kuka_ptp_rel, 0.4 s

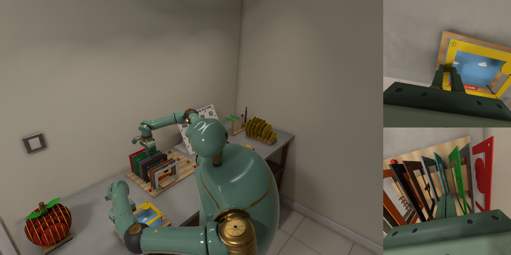R joints 4 103 -12 86 -102 86 -69, 392 -613 139, 2 -2 -100, 61 -80 3, 0. L joints 90 -11 -90 62 114 -105 53, 486 -116 81, 0 0 -100, -80 -60 0, 17. Torso joints 284. Base. Camera 258 685 952, -10 -89 -44, -99 13 -2

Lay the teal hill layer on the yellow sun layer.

R: PTP_REL {A1 4.69, A2 6.39, A3 -1.58, A4 0.09, A5 4.18, A6 5.03, A7 -3.57}
L: PTP_REL {A1 -3.44, A2 -0.62, A3 -1.26, A4 -1.92, A5 -4.43, A6 3.09, A7 -2.31}
L: GRIP(0.1)
